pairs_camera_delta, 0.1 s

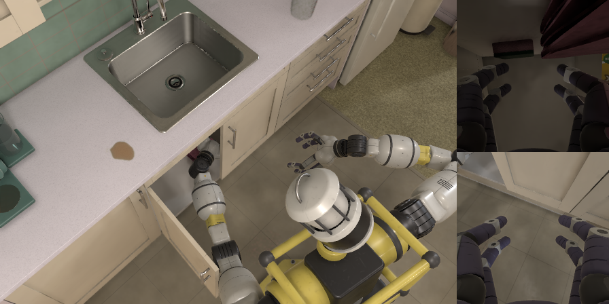R 357 17 2180, -65 13 75, 34 -83 44, 125, tips 29 -75 235, 29 75 235, -29 75 235, -29 -75 234. L -20 -126 2375, 38 -62 69, -89 -44 9, 117, tips 29 71 234, 29 -71 235, -29 -71 235, -29 72 234. Camera 2141, 2 -46 -89

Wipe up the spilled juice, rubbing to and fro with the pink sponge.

R: position x=+0 y=+0 z=+0 grip=+1 thumb thumb_x=+0 thumb_y=-1 thumb_z=+0 index index_x=+0 index_y=+0 index_z=+0 middle middle_x=+0 middle_y=+0 middle_z=+0 ring ring_x=+0 ring_y=+0 ring_z=+0 | L: position x=+0 y=+0 z=+0 rotation rx=+0.0 ry=-0.3 rz=+0.2 grip=-1 thumb thumb_x=+0 thumb_y=+0 thumb_z=+0 index index_x=+0 index_y=+0 index_z=+0 middle middle_x=+0 middle_y=+0 middle_z=+0
